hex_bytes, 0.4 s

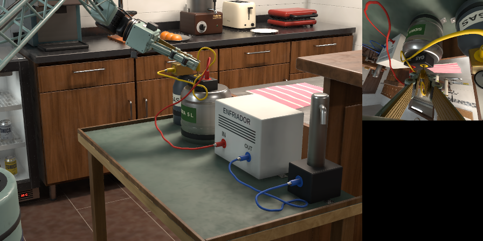R 36 378 1910, 87 44 -20, 22 2 98, 14. Camera 651, 0 30 95, 100 1 0

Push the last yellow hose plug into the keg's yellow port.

8BB8028617FE84880FFFF
